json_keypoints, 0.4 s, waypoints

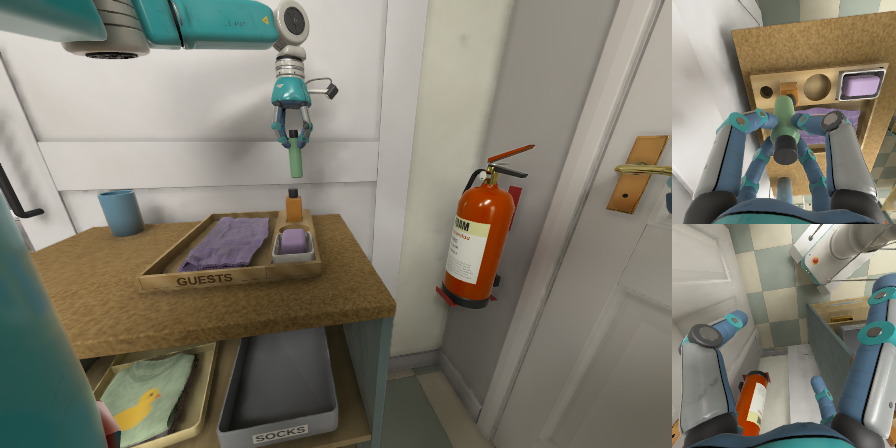R 433 -71 170, 0 -1 -100, 0 100 -1, 98, tips 0 -56 123, 96 0 108, 0 56 123, -96 0 108. L 479 506 206, -1 -1 -100, 4 -100 1, 24, tips 0 19 121, 18 0 121, 0 -18 120, -19 0 121. Base. Head 43 20. Camera 145 64 209, 69 64 -34, 68 -73 0
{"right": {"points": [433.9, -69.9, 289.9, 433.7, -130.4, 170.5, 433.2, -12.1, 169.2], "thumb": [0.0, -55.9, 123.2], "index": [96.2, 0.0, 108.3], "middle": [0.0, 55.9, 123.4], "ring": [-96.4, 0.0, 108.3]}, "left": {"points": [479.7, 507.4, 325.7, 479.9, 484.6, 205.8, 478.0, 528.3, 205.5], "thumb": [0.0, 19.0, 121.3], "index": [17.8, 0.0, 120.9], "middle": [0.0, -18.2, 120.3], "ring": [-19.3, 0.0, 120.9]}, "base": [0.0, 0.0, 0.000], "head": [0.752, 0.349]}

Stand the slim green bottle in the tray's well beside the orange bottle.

{"right": {"points": [433.9, -69.8, 289.9, 433.7, -130.5, 170.6, 433.2, -11.8, 169.3], "thumb": [0.0, -56.0, 123.2], "index": [96.6, 0.0, 108.0], "middle": [0.0, 55.9, 123.3], "ring": [-96.6, 0.0, 108.1]}, "left": {"points": [496.4, 546.3, 275.6, 497.6, 531.1, 155.7, 493.9, 559.7, 155.5], "thumb": [0.0, 9.9, 116.8], "index": [3.4, 0.0, 113.6], "middle": [0.0, -6.1, 114.4], "ring": [-5.0, 0.0, 114.3]}}
